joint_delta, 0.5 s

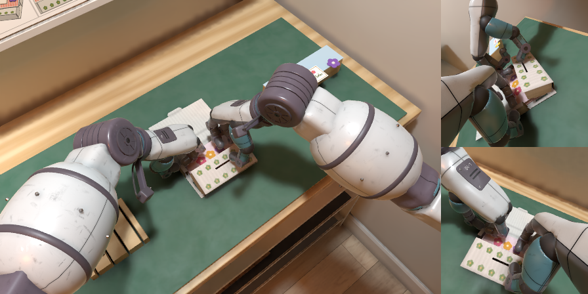R joints 31 15 -21 105 17 -85 32, 659 -86 844, -14 21 -97, 99 -3 -15, 13, tips 24 34 133, 26 82 135, 9 54 93. L joints 75 33 -83 81 94 -44 -55, 716 8 822, 15 -5 -99, -3 100 -5, 0, tips 27 -43 132, 30 -68 134, 9 -55 79. Torso joints 537. Base. Camera 301 190 1579, 44 -31 -84, -61 -79 -2

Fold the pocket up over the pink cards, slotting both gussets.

R509498500485507494496499t500501500i500499500m500500500 L499498499497498501498501t504488495i500511494m500500500 B500500500
